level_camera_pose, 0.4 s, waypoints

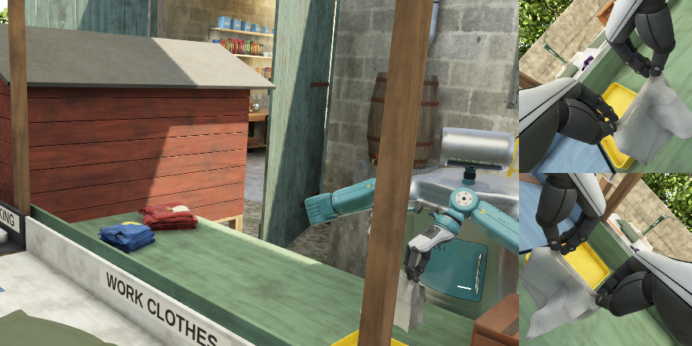R 351 504 1333, 0 100 -7, -49 -6 -87, 0, tips 15 45 123, 18 58 126, 3 52 123. L 429 505 1256, -7 100 0, 86 6 51, 0, tips 16 -44 122, 25 -54 126, 5 -51 124. Base. Camera 718, 1 20 98, 100 -6 0
R588626583500600493451494413000t500500500i500500500m500500500 L607626564493600500586506551000t500500500i500500500m500500500 B500500500

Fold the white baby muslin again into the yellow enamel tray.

R593627578500600494448494414000t503521490i502480492m501495497 L613627558493600500587506549000t502479490i494519491m500506497
